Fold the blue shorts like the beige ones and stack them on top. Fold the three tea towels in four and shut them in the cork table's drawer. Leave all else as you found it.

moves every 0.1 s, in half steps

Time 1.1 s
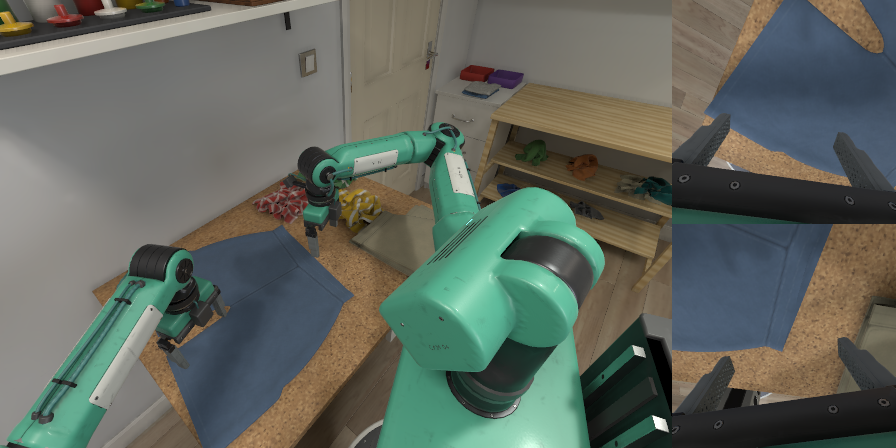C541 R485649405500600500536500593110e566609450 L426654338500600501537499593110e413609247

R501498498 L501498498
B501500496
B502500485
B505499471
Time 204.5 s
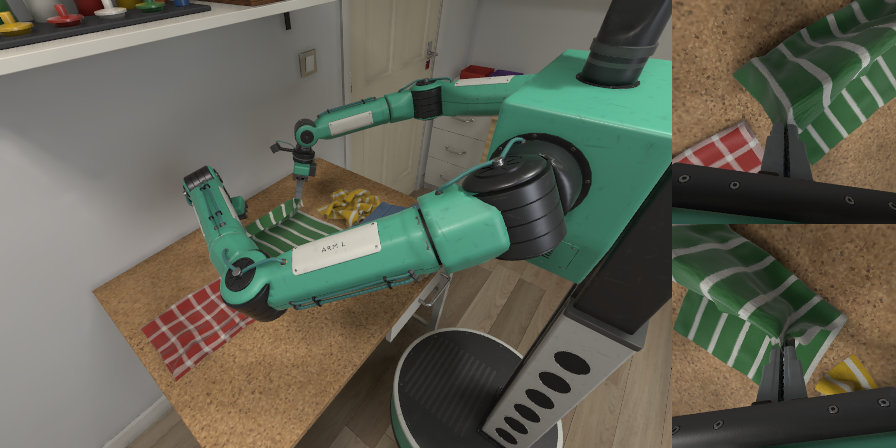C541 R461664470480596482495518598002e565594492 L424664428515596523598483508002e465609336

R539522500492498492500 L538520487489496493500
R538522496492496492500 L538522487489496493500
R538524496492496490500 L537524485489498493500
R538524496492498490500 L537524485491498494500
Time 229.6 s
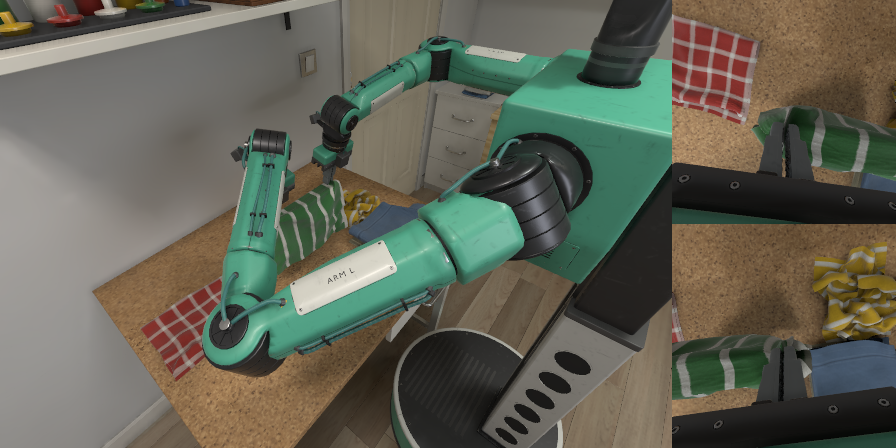C541 R487633448480597517566501575002e569568500 L453634410481596518567500574004e466605311

hold
hold
hold
hold
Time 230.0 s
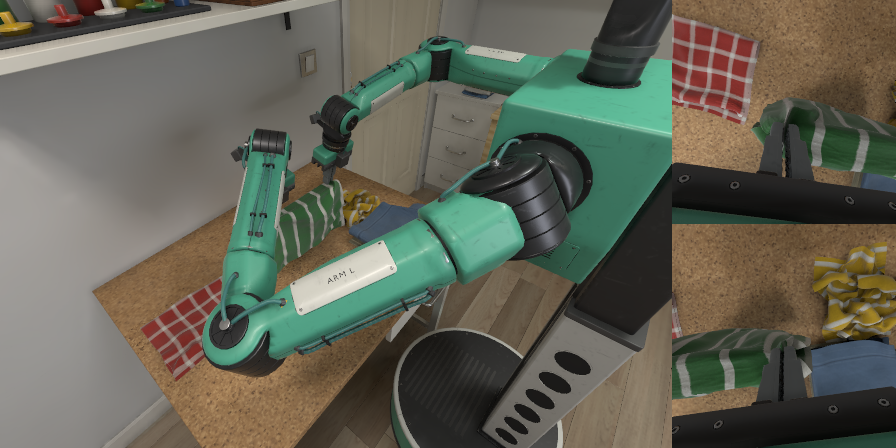C541 R487633448480597517566501575002e569568500 L453634410481596518567500574004e466605311

hold
hold
hold
hold
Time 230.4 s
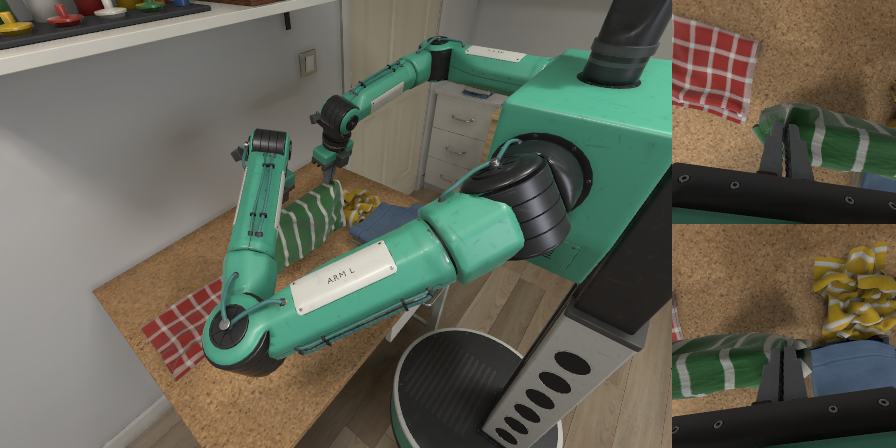C541 R487633448480597517566501575002e569568500 L453634410481596518567500574004e466605311

hold
hold
hold
hold
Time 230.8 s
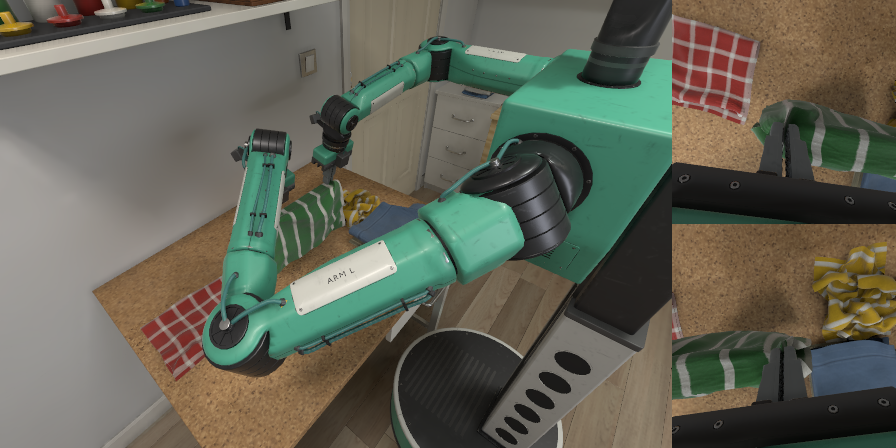C541 R487633448480597517566501575002e569568500 L453634410481596518567500574004e466605311

hold
hold
hold
hold
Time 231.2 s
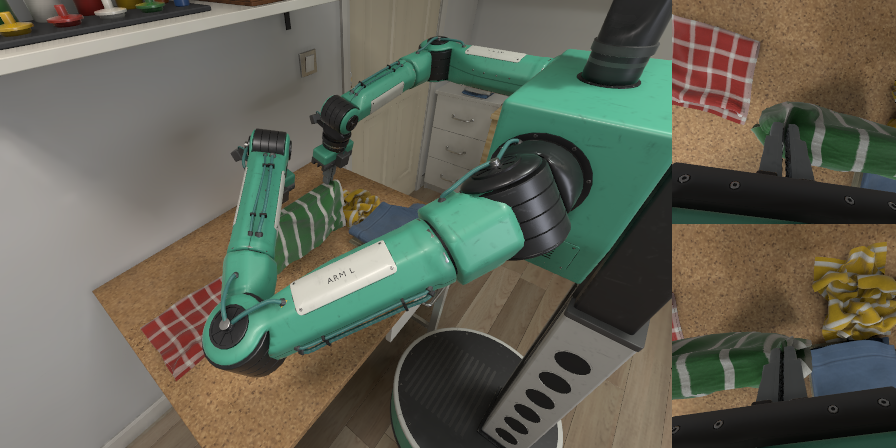C541 R487633448480597517566501575002e569568500 L453634410481596518567500574004e466605311

R534500480 L526498472
R560500454e500496500 L551500447
R566502447e495494495 L558500439
R558504453 L552502445
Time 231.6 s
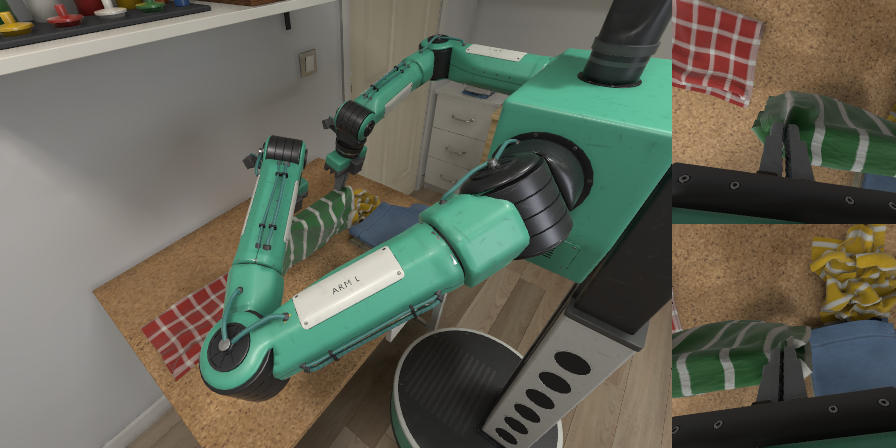C541 R497634438480596517566501575002e569568500 L463634401481596518567499574004e468603303

R547510465 L540508457
R538510475 L529508468
R529512485 L521510476
R521514491 L512512485
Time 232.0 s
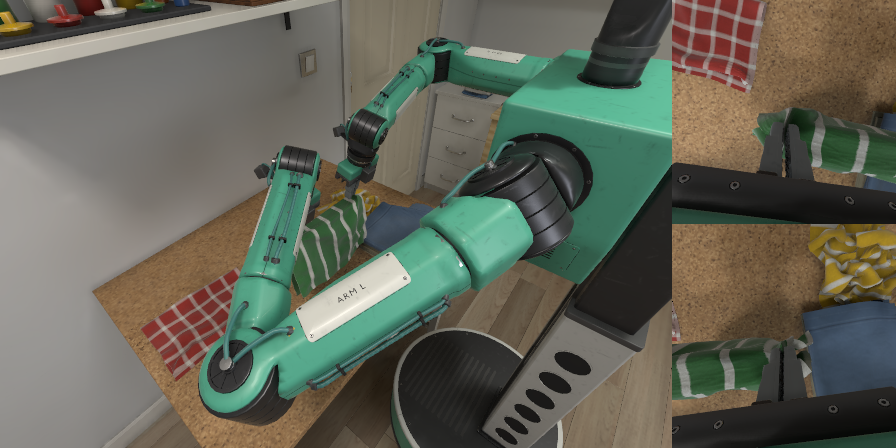C541 R503636433480597517566501575002e568569499 L469637396481596518567499574004e471602296

R511524499 L502524492
R500536508 L494534500
R494546515 L488544507
R491550518e499522498 L482548512
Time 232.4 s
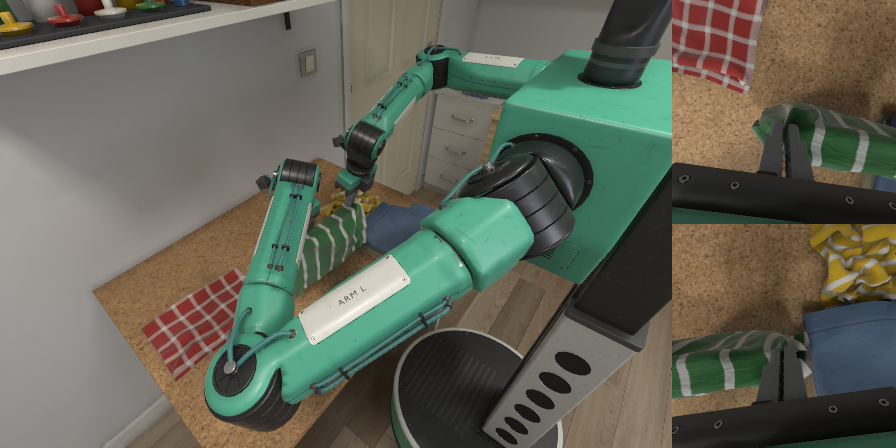C541 R502645434480597517566501575002e568574499 L468645397481597518567499574004e472604295

R486544521 L479544515
R486538523 L477538515499498504500
R483536526504500501500 L475534518501498504500
R477534531 L472532521
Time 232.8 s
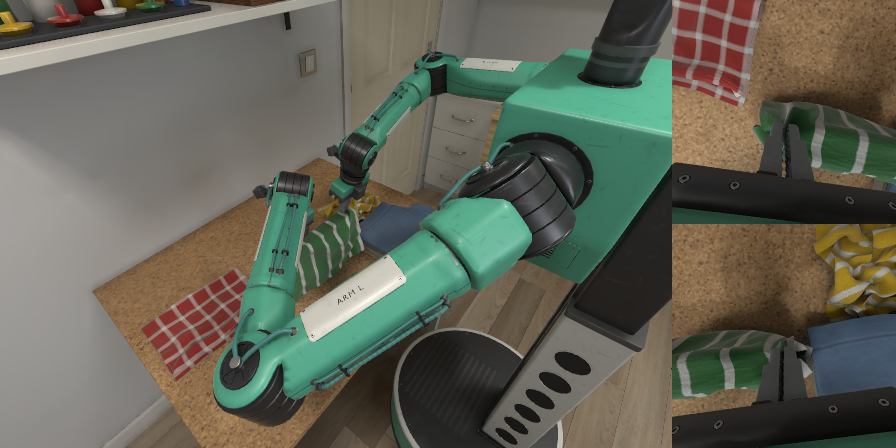C541 R497652438480596517566501575002e567578498 L463652400480596518566499575004e472608298

R475532533504500501500 L469530525501500504500
R472530536 L464528528
R469530537504502501500e494512492 L463528530
R469530537 L461528529501500504500e494512531
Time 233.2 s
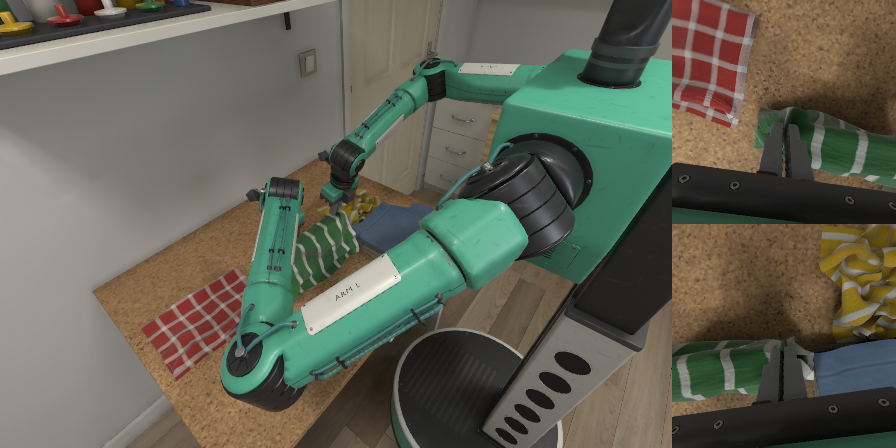C541 R490659444479596519566500575002e567581497 L456659407479596519567499575004e472613304

R467530539503500503500 L461528531
R467530539 L461526531
R467530539 L463530532
R467530539 L461530531501498504500
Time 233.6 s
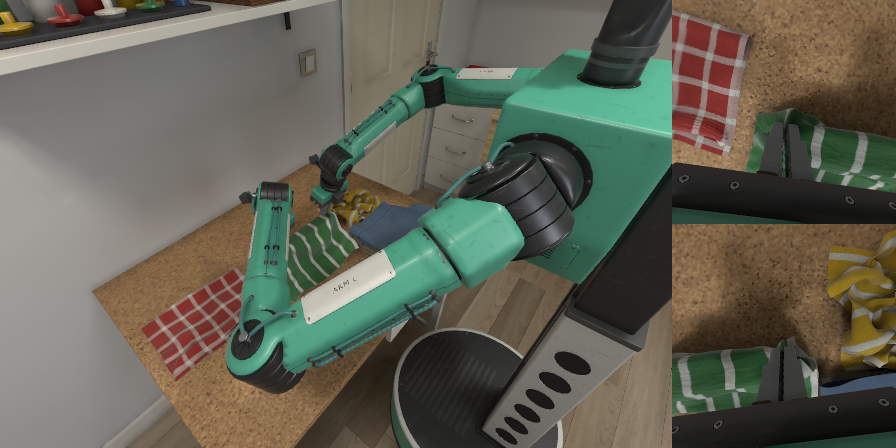C541 R481667452477595519566501575002e566585495 L447667415478596520567499574004e471616311

R468532537504500501500 L459530529
R467532539e490516483 L461530529501500504500
R467534539503502503500 L461530531501500504500
R466532541 L460530533501500504500
